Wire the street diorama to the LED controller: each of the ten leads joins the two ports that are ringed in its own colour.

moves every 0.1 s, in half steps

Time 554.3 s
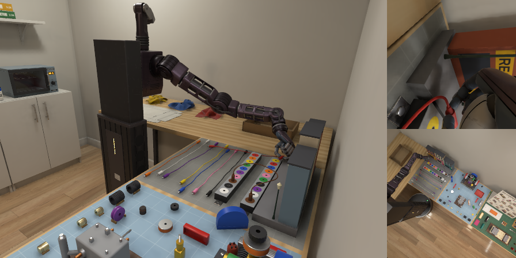C521 R596615474455577455571500430002t514528590i515549591m506537554r492534549l482534544e537572536

Rr500501499l500501499
Rt501505498i501496498
hold
hold
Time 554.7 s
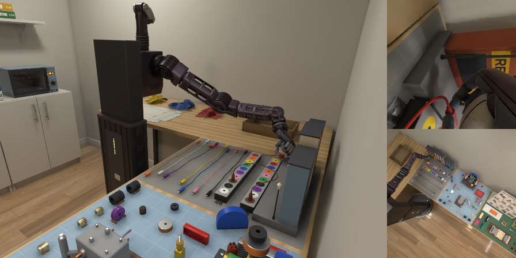C521 R596614474455577455571500430003t515528590i516549591m506538553r492534548l482535543e537572536

R494494500502504496500t500507497i501494497r499501499
R494492500508508490500i501493497
R492488498514512484500
R488484496519516479500r500501499
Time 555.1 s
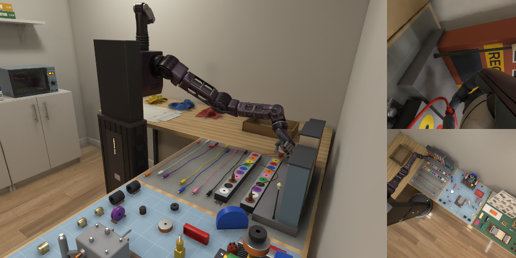C521 R596613474458582462567500426003t514528590i516549591m506538553r491535548l482535543e537572537

R486480496521518475500
R486480496521518473500
R486482496519520473500
R486482496519520473500
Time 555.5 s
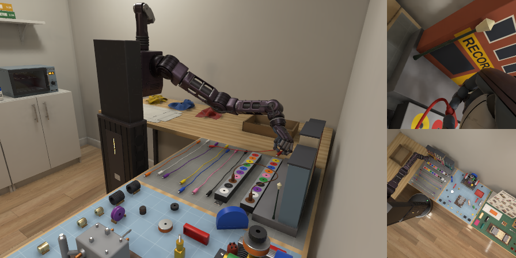C521 R594609474474595482555499416003t514528590i516549591m506538553r492536547l482535543e537572540

R486482496517520471500e505494516
R486484496515518470500
R484484497515518470500
R484482495515520468500
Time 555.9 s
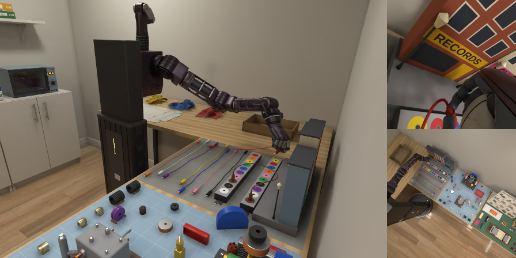C521 R592606473491599494544499410003t514528590i516549592m506538553r492536547l482535543e538572544

R486484496513520468500
R486488498511518468500
R486492498511518468500
R488494496511520468500
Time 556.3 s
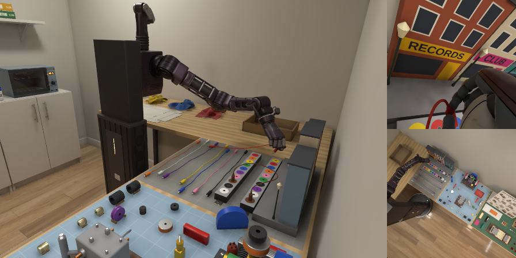C521 R590604472515599503531498405003t514528590i516549592m506538553r492536547l482535543e537572548

R490500496509520468500
R490504496507518466500
R490506496505518466500
R492508496505518466500
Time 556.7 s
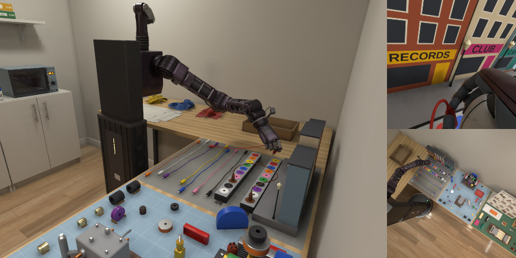C521 R589604471539592505517498401003t514528590i516549592m506538553r492536547l482535543e536574552

R492508498503518466500
R492508498503520466500
R492510498501520466500
R492510498499518466500
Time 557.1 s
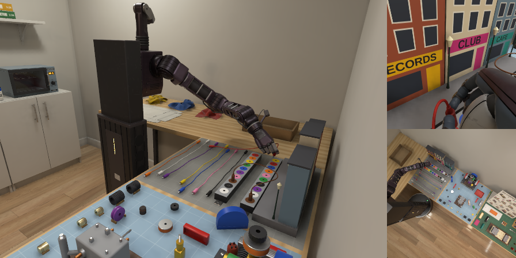C521 R588606470561579500503498400003t514528590i516549592m506538553r492536547l482535543e534576556

R494514498499518466500
R494518498497516470500
R496520500499510480500
R496516500
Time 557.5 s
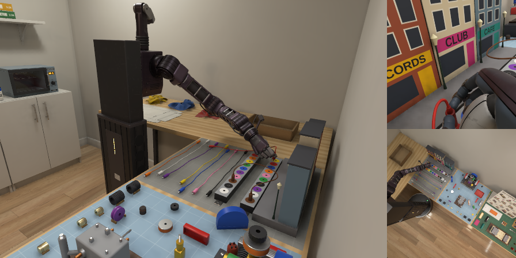C521 R588610469576564491491497400003t514528590i516549592m506538553r492536547l482535543e530581559

R498508500
hold
hold
hold
R500502502
